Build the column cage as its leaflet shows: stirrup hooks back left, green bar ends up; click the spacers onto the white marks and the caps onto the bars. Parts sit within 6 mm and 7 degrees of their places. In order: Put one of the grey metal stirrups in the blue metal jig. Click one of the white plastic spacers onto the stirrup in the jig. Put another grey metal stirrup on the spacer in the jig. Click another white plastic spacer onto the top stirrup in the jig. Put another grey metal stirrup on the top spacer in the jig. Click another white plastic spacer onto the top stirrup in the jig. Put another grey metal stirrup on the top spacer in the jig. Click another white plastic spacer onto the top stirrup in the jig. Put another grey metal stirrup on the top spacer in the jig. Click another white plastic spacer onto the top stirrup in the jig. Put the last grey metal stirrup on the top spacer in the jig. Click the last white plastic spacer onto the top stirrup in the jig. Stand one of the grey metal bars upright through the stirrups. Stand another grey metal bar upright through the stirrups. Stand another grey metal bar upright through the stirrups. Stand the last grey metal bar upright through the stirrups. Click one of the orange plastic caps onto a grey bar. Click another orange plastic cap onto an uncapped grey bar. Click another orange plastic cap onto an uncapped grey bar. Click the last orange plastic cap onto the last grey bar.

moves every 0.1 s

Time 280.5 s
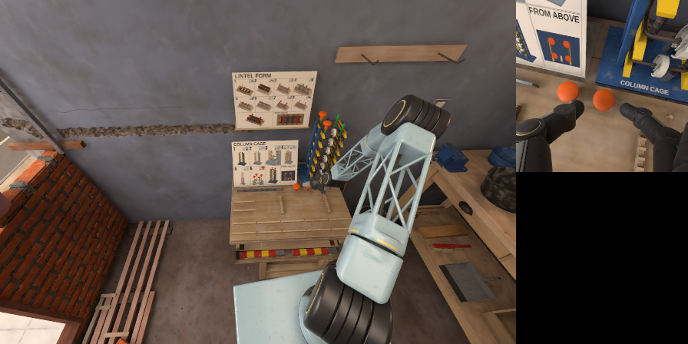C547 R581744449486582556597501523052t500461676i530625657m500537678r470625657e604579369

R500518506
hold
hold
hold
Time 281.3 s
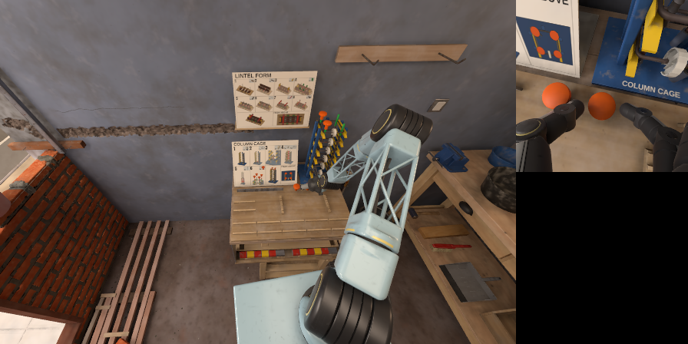C547 R581752453487582556598500522052t500461676i530625657m500537678r470625657e601588374

R499508504
hold
hold
Rt500502500m500499500
Rt500505500m500495500
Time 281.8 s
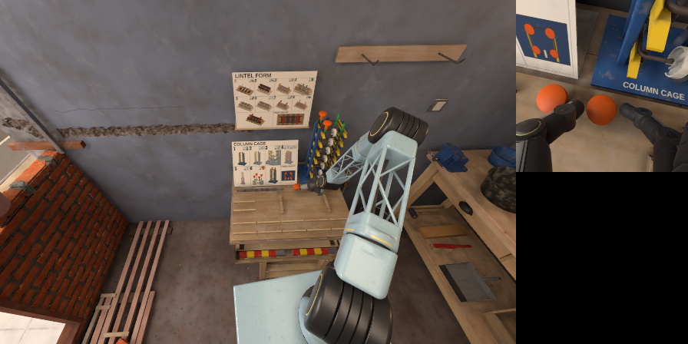C547 R581754454487582556598500522052t500462676i530625657m500537678r470625657e601590375

hold
Rt500505500m500495500
Rt500505500m500495500
Rt500505500m500495500
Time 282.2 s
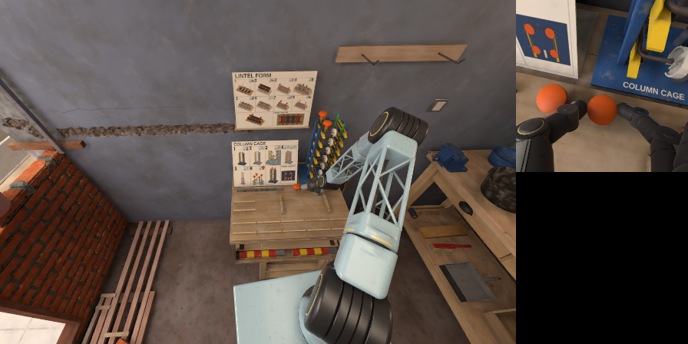C547 R581754454487582556598500522041t500467676i530625657m500531678r470625657e601590375

Rt500505499m500492498r500499501
Rt500517494i500496503m500473490r500495504
Rt500529488i500493506m500456479r500493506
Rt500533486i500493506m500452476r500493506
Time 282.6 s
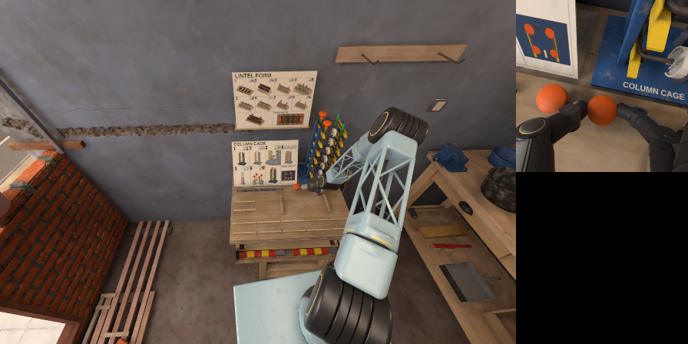C547 R581754454487582556598500522037t500469675i530621660m500529677r470621660e601590375

Rt500533486i500492506m500452475r500492506
Ri500492506r500492506
Ri500492506r500492506
Ri500492505r500492505
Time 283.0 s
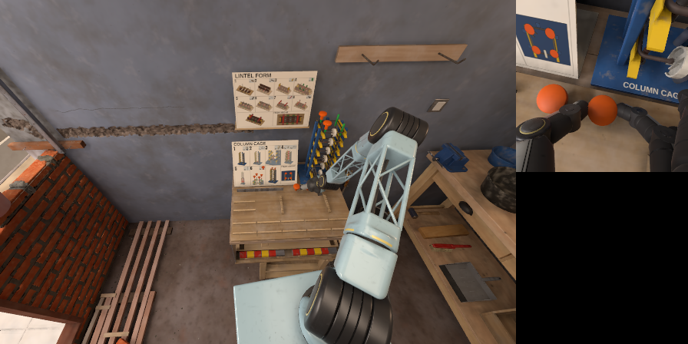C547 R581754454487582556598500522036t500470675i530612667m500529677r470612667e601590375

Ri500492505r500492505
R500497500i500493504r500493504
R500484500i500492504r500493504
R501468500
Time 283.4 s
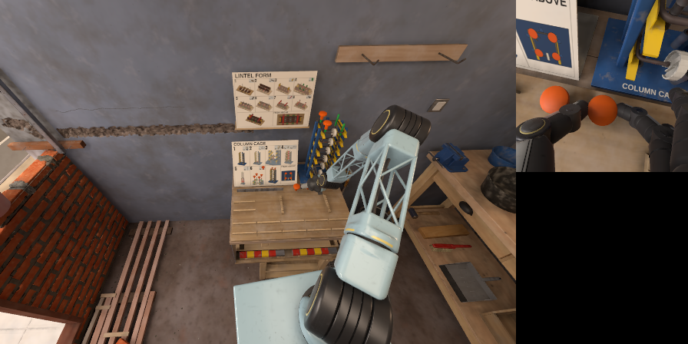C547 R580750454487582556598500522036t500470675i530601673m500529677r470602673e601588374

R507455499500502500500i500494503r500495502
R513450498500505500500i500495502
R522451498499508500500i500495502r500497501
R528453498499510500500i500497501r500496501
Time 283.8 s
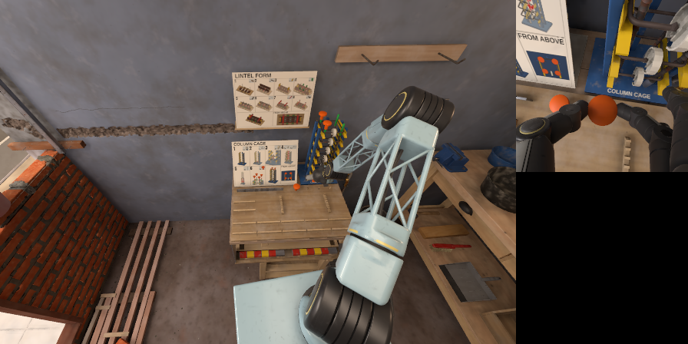C547 R588731454492582557599500514036t500470675i530595676m500529677r470597675e600571367

R533455498498512501500
R535456498498513501500
R535455498498512500500
R533454497499512500500
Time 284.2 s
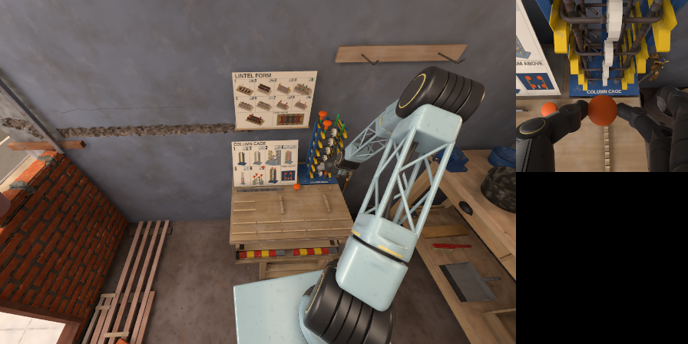C547 R602712453502583555600501496036t500470675i530595676m500529677r470594676e598556358

R529452498499511500500
R525450499499509500500
R521448500499507499500
R517446500500506499500
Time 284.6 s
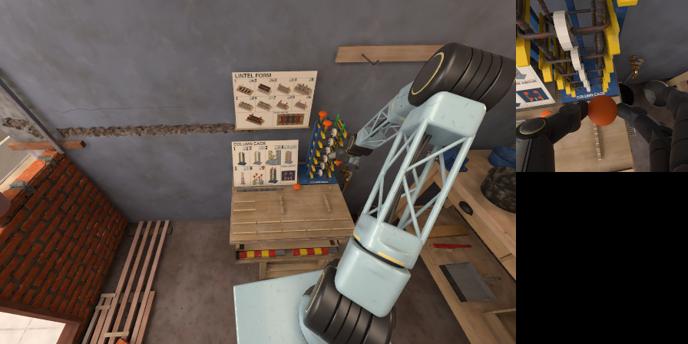C547 R611694452508584554599501484036t500470675i530595676m500529677r470594676e594542348

R512445501500505499500
R508444501500503499500
R503444502
R501443502501501500500e491476471
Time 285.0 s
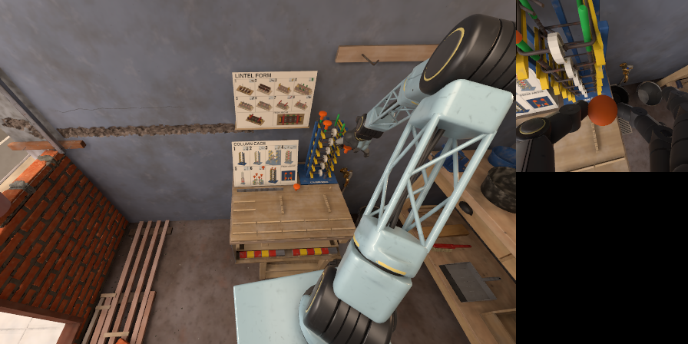C547 R615668453511583554598500479036t500470675i530595676m500529677r470594676e587530337

R500443503502500500500e493478471
R500444505502500499500e492481474
R498449513
R495457524
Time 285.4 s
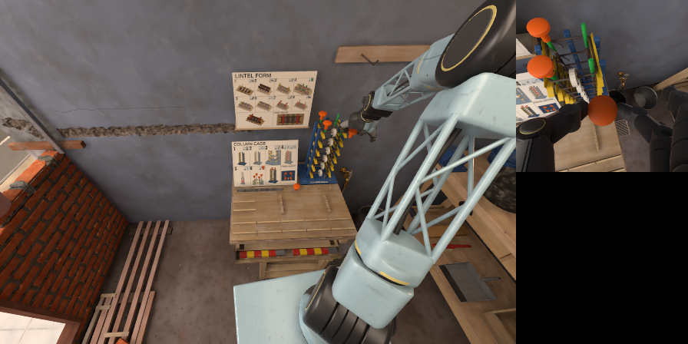C547 R615648455512582556598500479036t500470675i530595676m500529677r470594676e583522327

R494471539
R493484549501500500500
R492494555
R492498554
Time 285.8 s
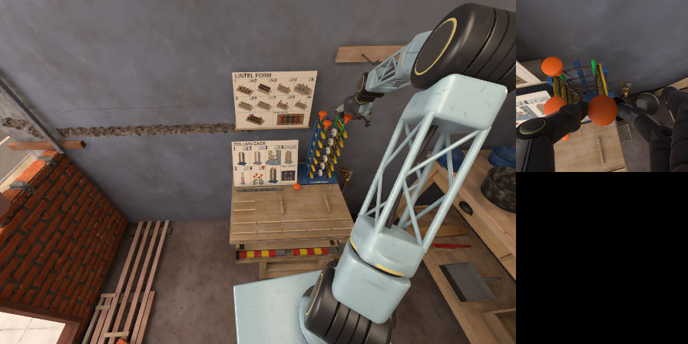C547 R611639476512582556598500479036t500470675i530595676m500529677r470594676e580526336

R492500546
R494501535
R497500520
R498500507
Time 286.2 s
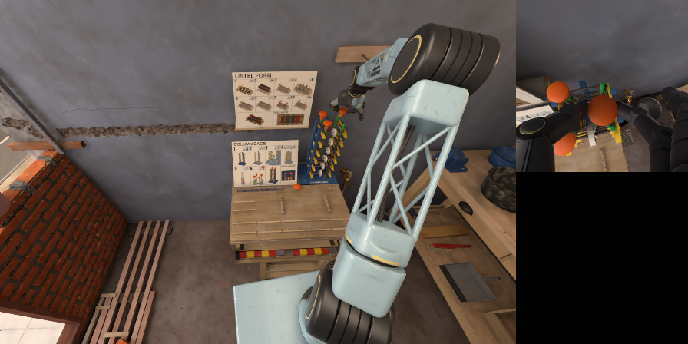C547 R609640489512582556598500479036t500470675i530595676m500529677r470594676e579534347

R499499500e503500499
hold
R502500499
hold
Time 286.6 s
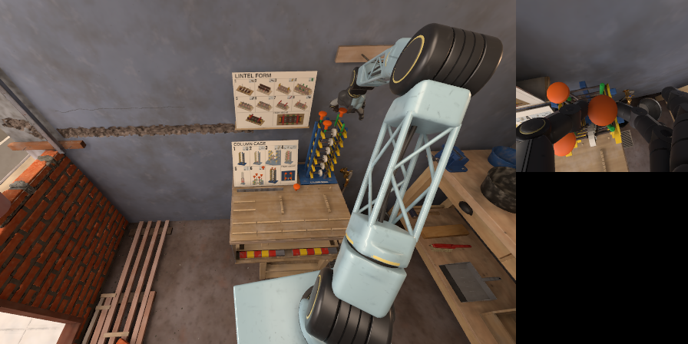C547 R609640489512582556598500479036t500470675i530595676m500529677r470594676e579534347

R501500501
R503501513
R506503525
R507506531
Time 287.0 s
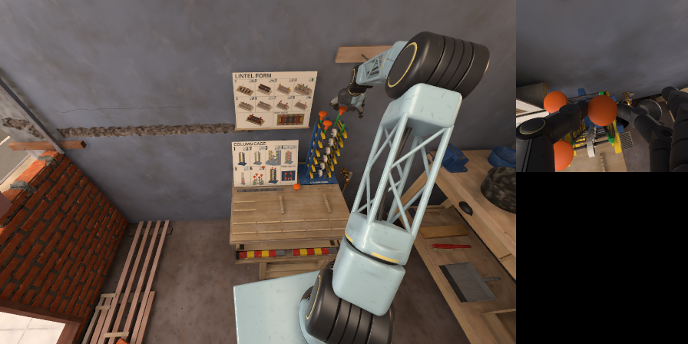C547 R611640494512582556598500479036t500470675i530595676m500529677r470594676e581538351

R506506527500500499500
R503507519
R500510512
R500515506
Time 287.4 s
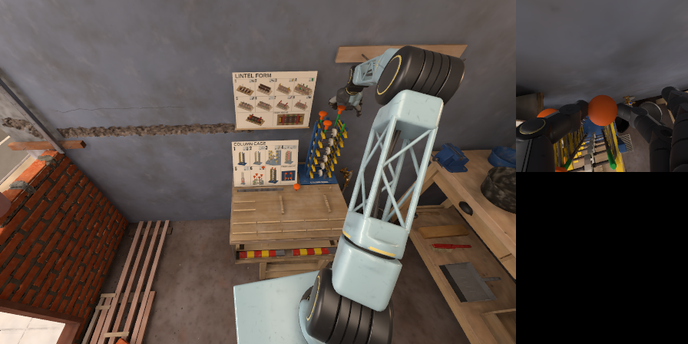C547 R612644503513582556598499479036t500470675i530595676m500529677r470594676e581546358

R501514502
R500509499
hold
hold
hold
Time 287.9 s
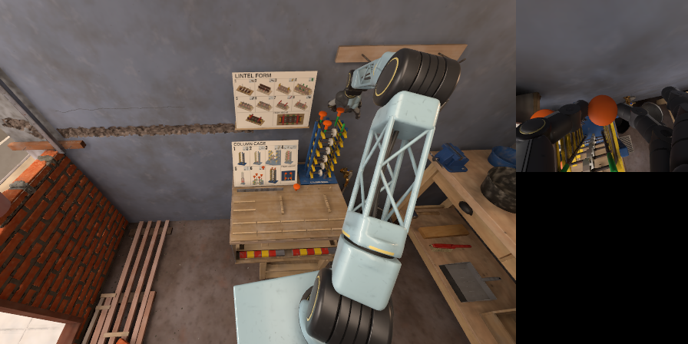C547 R612648503513582556598499479036t500470675i530595676m500529677r470594676e581547359

R500507500
R500513500
R500516500
R500513500
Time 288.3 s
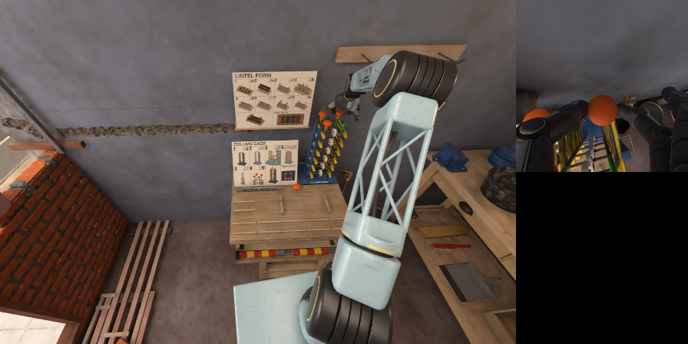C547 R612652503513582556598499479036t500470675i530595676m500529677r470594676e581549360

R500512500
R500513500
R500509500
R500503500
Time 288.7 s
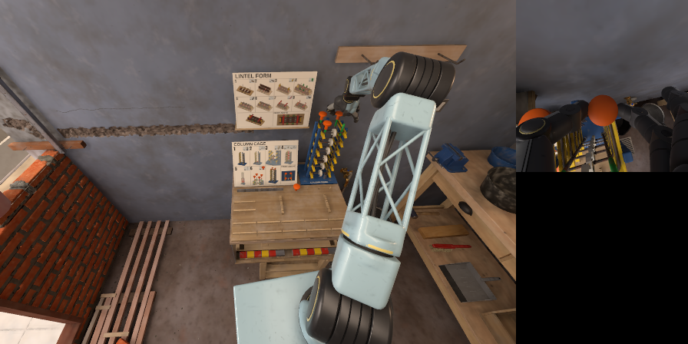C547 R612653504513581557598499479036t500470675i530595676m500530677r470594676e581549362

R501498500
R500494500
R500493500
hold
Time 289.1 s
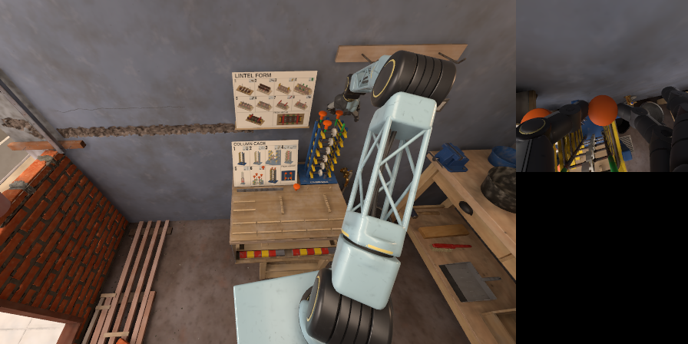C547 R612652503513582556598499479036t500470675i530595676m500529677r470594676e581548360

hold
hold
R500502500
R500505500t500525491m500462484
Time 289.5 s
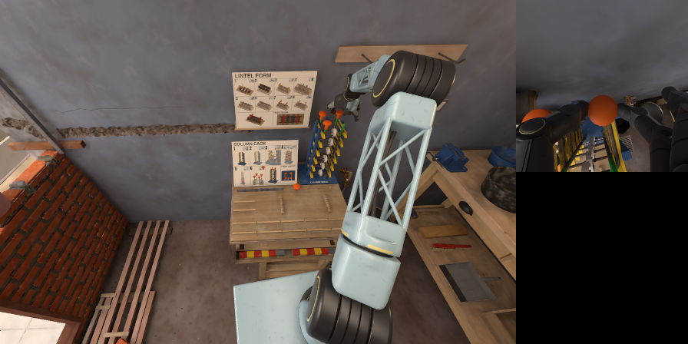C547 R612652503513582556598499479036t500470675i530595676m500529677r470594676e581548361

Rt500509498m500486497
Rt500499500m500500501
Rm500501500
R500501499t500500499
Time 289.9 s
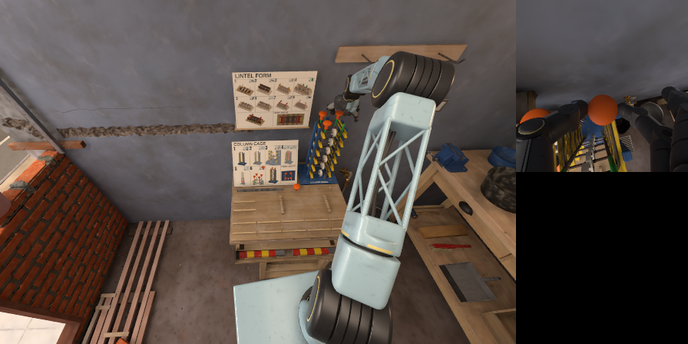C547 R612652503513582556598499479040t500468675i530595676m500532678r470594676e581549361

Rt500500499m500500499
Rt500497500i500504498m500502500r500504498
Rt500494501i500512494m500504500r500512494
Rt500493501i500517491m500505500r500516491
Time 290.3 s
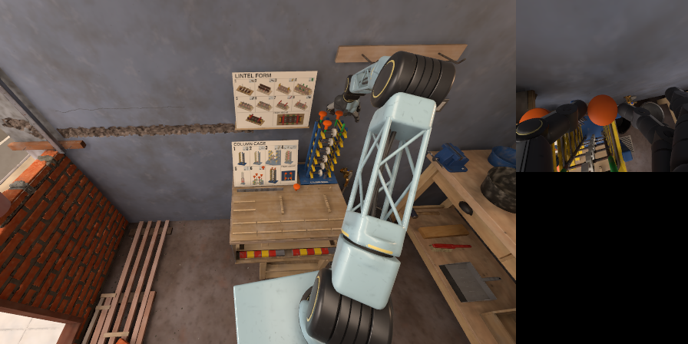C547 R612653503513582556598499479046t500465675i530602673m500534678r470601673e581549361

Rt500495501i500516490m500503500r500521488
Ri500516489r500514491
Rt500499500i500513490r500511492
Rr500508494
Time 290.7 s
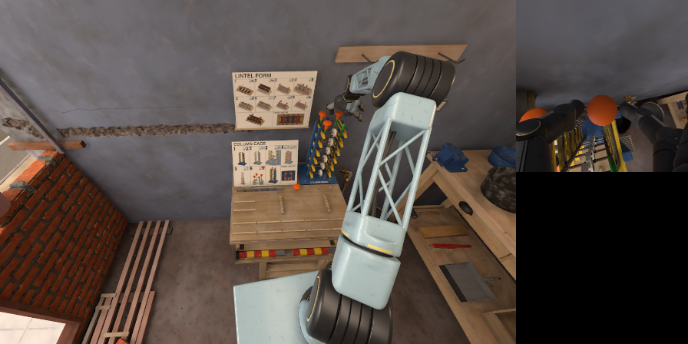C547 R612653503513582556598499479052t500461676i530620660m500537678r470619661e581549361

Ri500505496
Ri500503498r500504497
R500497499
R500487497
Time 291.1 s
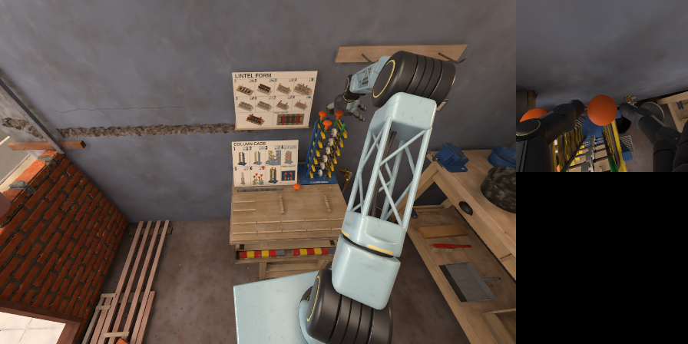C547 R612653503513582556598499479052t500461676i530625657m500537678r470625657e581549361

R500477493e503488488
R500478481500499500500
R501487468
R503494456500497501500
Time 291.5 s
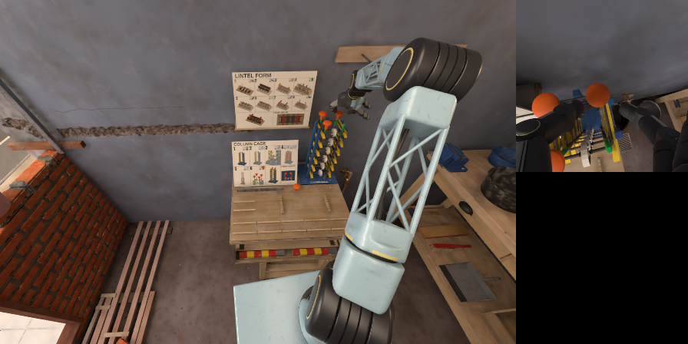C547 R612645494512581557598499480052t500461676i530624657m500537678r470625657e582541353

R503496448500496500500
R505498443499496500500
R502498442498497500500
R502499443498497499500
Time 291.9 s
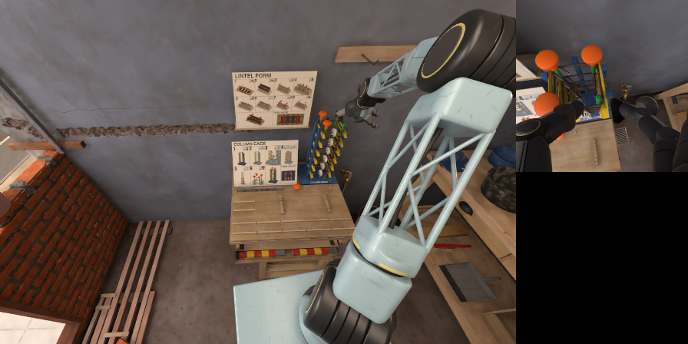C547 R614644470510582557599498485052t500461676i530624657m500537678r470625657e585529337

R501501444497496499500
R497510450497496499500e508485468
R491520459497495499500e507491479
R481534474497494500500
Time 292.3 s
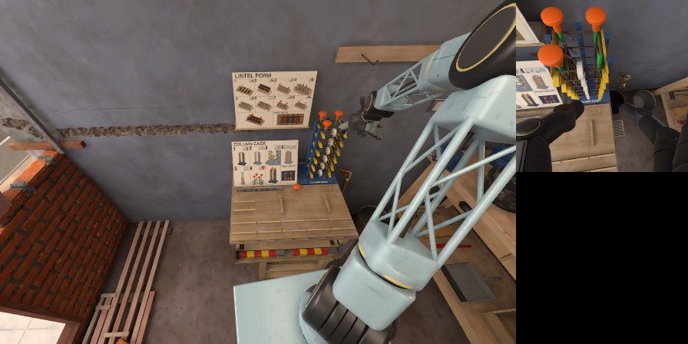C547 R612649451509583555600496491052t500461676i530624657m500537678r470625657e586521324

R474543486497494500500
R471549494498495500500
R471549496498495501500
R470549496499495501500
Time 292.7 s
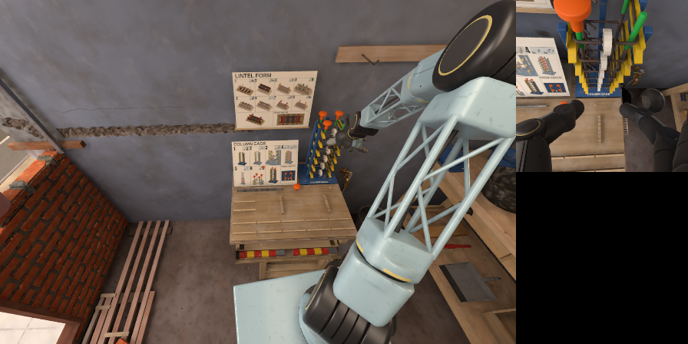C547 R600669448504585553600496499052t500461676i530624657m500537678r470625657e587525331

R471548496500495501500
R470549496500494502500
R471549496500494502500
R471549496501495502500
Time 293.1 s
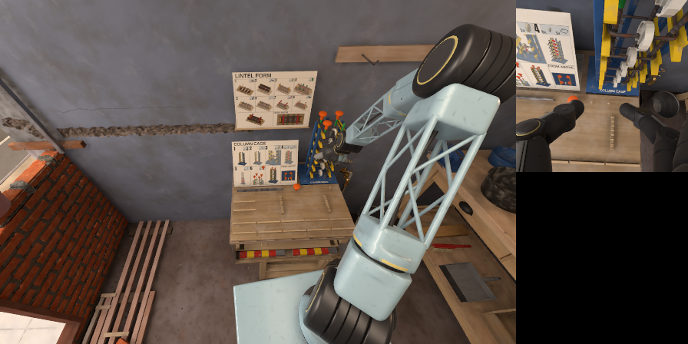C547 R587689447498584554600498507052t500461676i530624657m500537678r470625657e588534342

R469548497501495502500
R469548496501495502500
R471549495502494502500e501531531
R472549495502495501500e497533532
